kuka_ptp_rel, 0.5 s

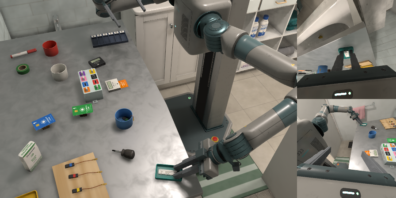R joints 62 29 -22 129 -61 89 15, 394 -41 256, -29 80 -52, 93 11 -36, 128. L joints 74 113 -90 104 -53 42 126, 438 660 21, 62 -29 -73, 42 91 0, 24. Torso joints 629. Camera 726 1149 993, -23 -65 -72, -94 33 0

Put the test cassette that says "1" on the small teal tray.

L: PTP_REL {A1 0.64, A2 3.27, A3 9.09, A4 0.01, A5 -0.51, A6 9.46, A7 4.27}
L: GRIP(51.9)
